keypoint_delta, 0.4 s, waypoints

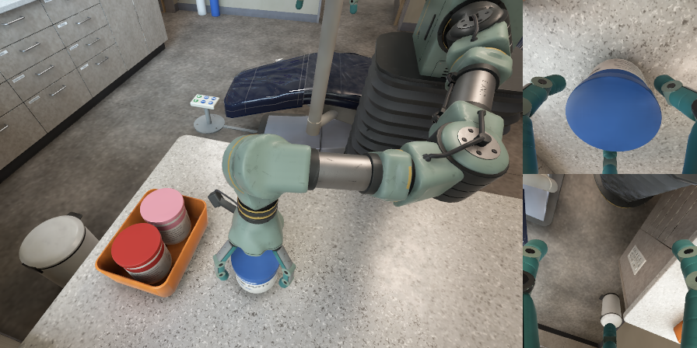R 180 234 844, 0 100 0, -29 0 -96, 142, tips 0 -82 147, 71 41 147, -71 41 147. L -16 487 216, -4 99 -11, 11 11 99, 108, tips 0 62 147, 54 -31 147, -53 -31 147. Camera 550, -1 74 67, 100 1 0

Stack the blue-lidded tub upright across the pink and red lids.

R500500500 L546544514397491480415455476t500502500i502499500m498499500
